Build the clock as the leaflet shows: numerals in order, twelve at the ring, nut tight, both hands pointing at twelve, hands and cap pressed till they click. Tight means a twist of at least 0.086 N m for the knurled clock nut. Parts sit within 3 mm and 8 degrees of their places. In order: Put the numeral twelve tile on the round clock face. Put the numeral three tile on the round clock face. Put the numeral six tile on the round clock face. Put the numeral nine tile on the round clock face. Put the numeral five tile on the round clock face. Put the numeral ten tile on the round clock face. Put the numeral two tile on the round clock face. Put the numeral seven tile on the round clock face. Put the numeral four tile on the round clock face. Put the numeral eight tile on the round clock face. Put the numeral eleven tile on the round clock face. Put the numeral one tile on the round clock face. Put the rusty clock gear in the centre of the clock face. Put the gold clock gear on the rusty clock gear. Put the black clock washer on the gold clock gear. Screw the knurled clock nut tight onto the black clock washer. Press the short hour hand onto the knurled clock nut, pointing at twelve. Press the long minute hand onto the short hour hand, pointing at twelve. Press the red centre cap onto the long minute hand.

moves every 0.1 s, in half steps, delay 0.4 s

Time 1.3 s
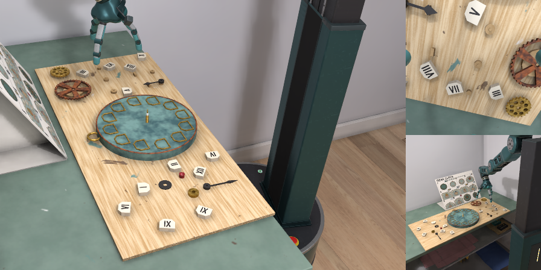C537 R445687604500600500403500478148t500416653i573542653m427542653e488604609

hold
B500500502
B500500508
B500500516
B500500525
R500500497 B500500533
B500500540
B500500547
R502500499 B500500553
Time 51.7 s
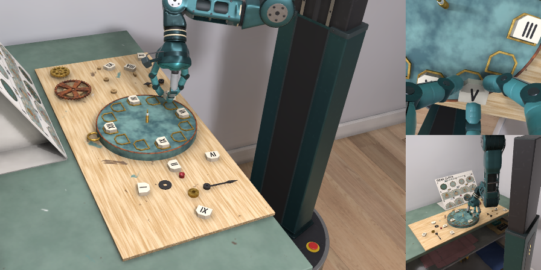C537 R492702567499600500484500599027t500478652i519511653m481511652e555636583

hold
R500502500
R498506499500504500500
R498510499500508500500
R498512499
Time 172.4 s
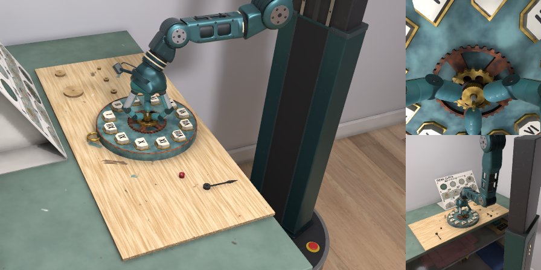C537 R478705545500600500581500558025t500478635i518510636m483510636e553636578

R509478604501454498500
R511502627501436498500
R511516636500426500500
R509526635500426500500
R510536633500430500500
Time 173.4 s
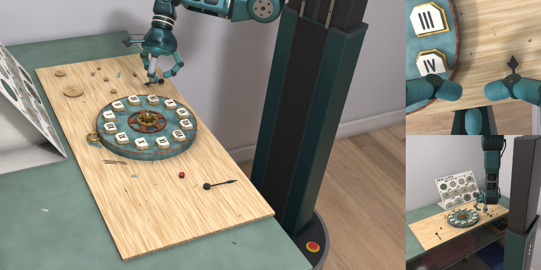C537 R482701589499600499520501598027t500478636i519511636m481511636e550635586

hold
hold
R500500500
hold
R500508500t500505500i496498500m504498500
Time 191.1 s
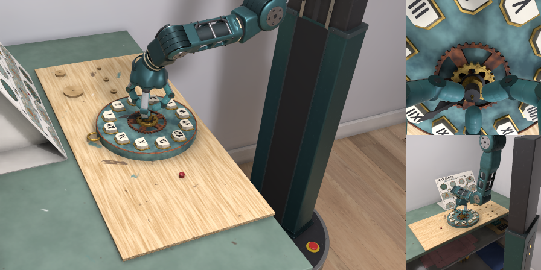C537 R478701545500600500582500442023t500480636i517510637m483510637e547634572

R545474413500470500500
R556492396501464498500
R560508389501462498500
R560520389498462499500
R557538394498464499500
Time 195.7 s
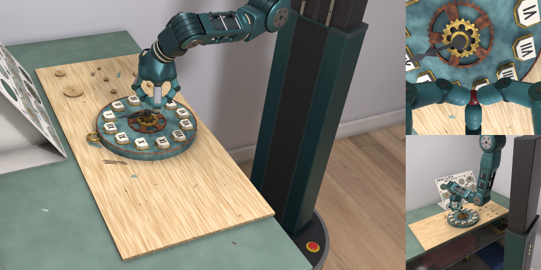C537 R482690537500600499590499456009t500487635i512507636m490506636e550635570

hold
hold
hold
R500500500
hold
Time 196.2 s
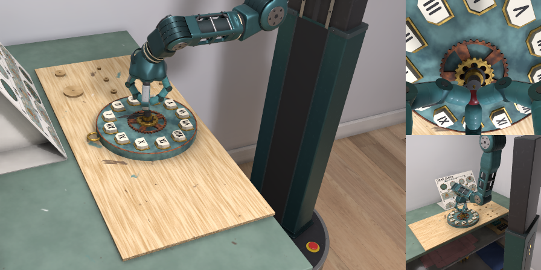C537 R478697546500600500585500448009t500487635i512507636m490506636e548635572

R499504497
R499510497
R500514500
R500516500
R500514500
R500510500
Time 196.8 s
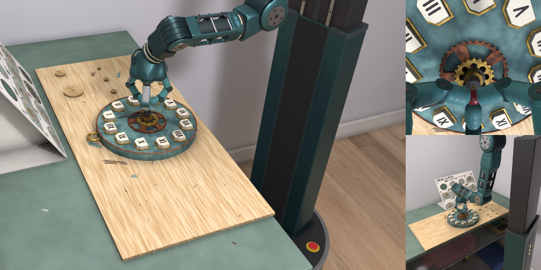C537 R478697545500600500585500448009t500487635i512507636m490506636e548635572

R502508501
hold
hold
R500500500
R502496501
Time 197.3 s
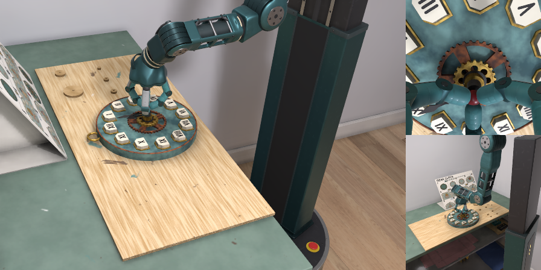C537 R478700545500600500585500448009t500487635i512507636m490506636e548634572

R500494500
hold
R500498500
hold
hold
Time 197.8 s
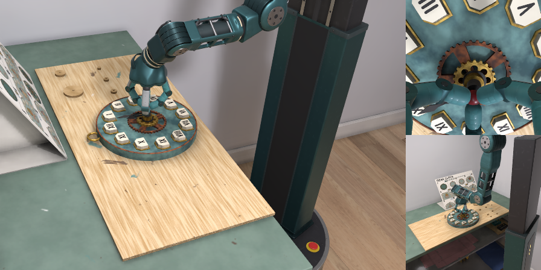C537 R478700545500600500585500448009t500487635i512507636m490506636e548635572

hold
hold
R500502500
R500506500
R500512500
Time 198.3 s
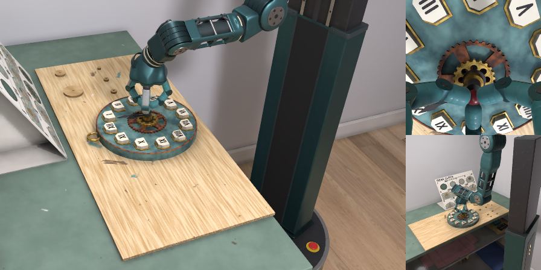C537 R478699545500600500585500448009t500487635i512507636m490506636e548635572

hold
hold
R500502500
R500496500
R500496500
R502496501
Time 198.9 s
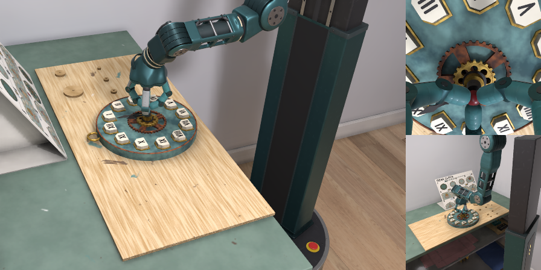C537 R478700545499600500585500448009t500487635i512507635m490506636e548634572

hold
hold
hold
R498500499
hold
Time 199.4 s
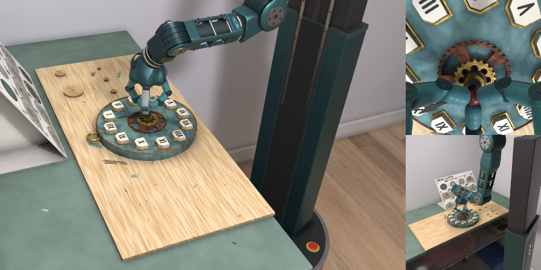C537 R478700545500600500585500448009t500487635i512507636m490506636e548635572

hold
R500504500
R500510500
R500510500
hold
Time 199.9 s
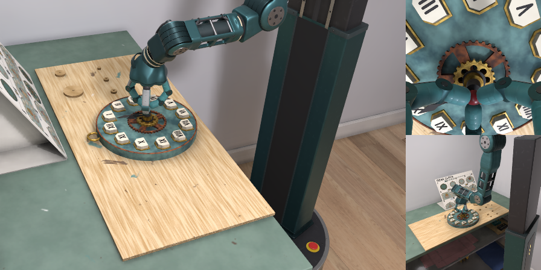C537 R478699545500600500585500448009t500487635i512507636m490506636e548635572

Ri489493491
hold
hold
R500502500t500510493i484489485m516490485
Rt500514490i479487480m521488480
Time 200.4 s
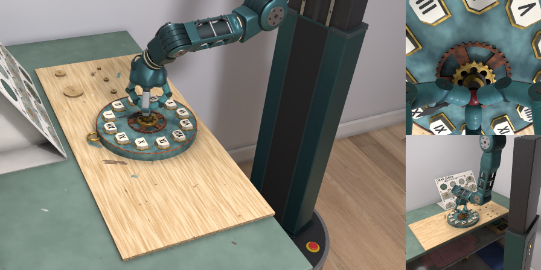C537 R478701545500600500585500448009t500487635i512507636m490506636e548634572

R500506500i479487479
R500510500i479487479
R500514500t500514490i479487480
R500516500i479487479
hold
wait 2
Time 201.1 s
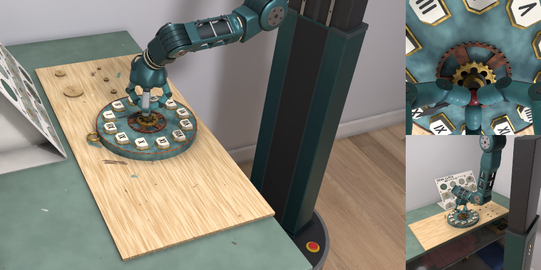C537 R478701545499600500585500448009t500488635i512507635m490506636e548634572

R500508500
R500502500
R500498500
R500496500
hold
hold
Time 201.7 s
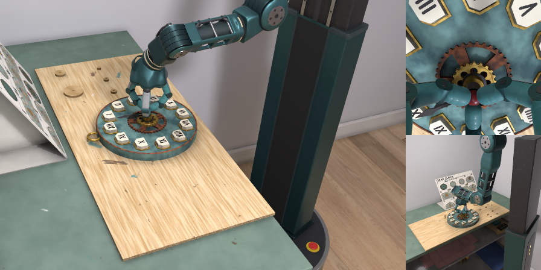C537 R478701545499600500585501448009t500488635i512507635m490506635e548634572

Rt500507495i488492490m512493490
R498500499t500500499i499500500m501500500
Rt500499500i501500500m499500500
Rt500498500i501501500m498501500
Rt500498500i501501500
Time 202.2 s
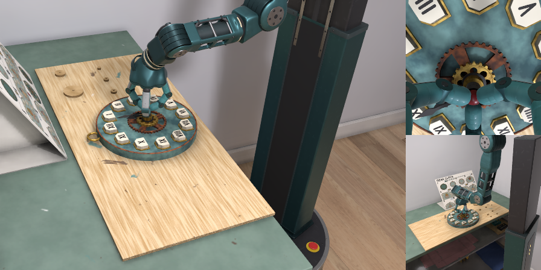C537 R478701545500600500585500448008t500488635i512507636m490506636e548635572

R500500500t500497500i502501500m498501500
R500494500t500492501i508504500m492505500
R502486501t500486502i514508499m487507500
R502464501t500486502i513507500m487508500
R502440501
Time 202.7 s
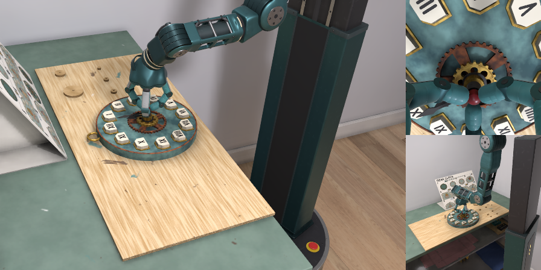C537 R478701545500600500585500448013t500485635i513508636m488507636e548634572

R500428500
R500428500t500499499i501500500
R498428499
R498432499
R500458500
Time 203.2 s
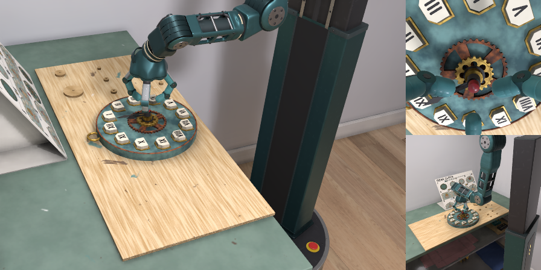C537 R478694545499600500585500448045t500469637i527516636m474515636e548635572

hold
hold
R500500500
hold
hold
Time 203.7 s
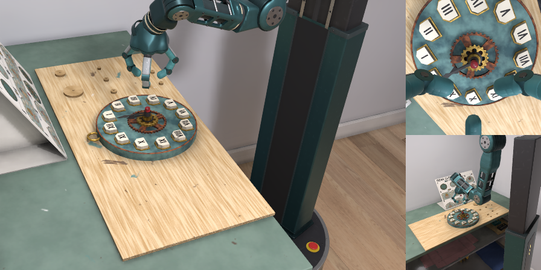C537 R478677545500600500585500448047t500468636i528516636m472516636e547634571

hold
hold
hold
hold
hold
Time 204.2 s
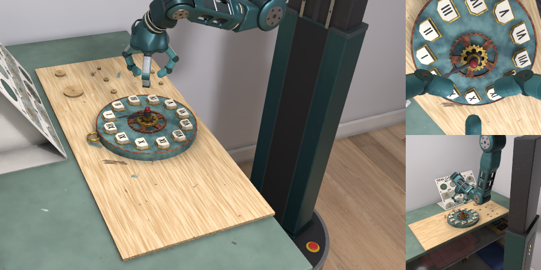C537 R478677545500600500585500448047t500468636i528516636m472516636e547634571

hold
hold
hold
hold
hold
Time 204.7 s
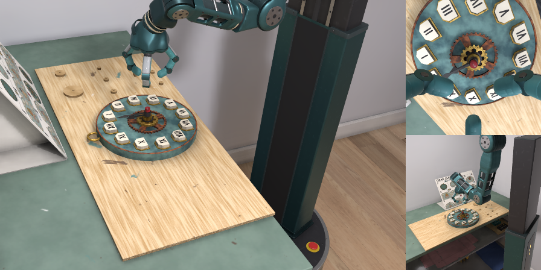C537 R478677545500600500585500448047t500468636i528516636m472516636e547634571

done
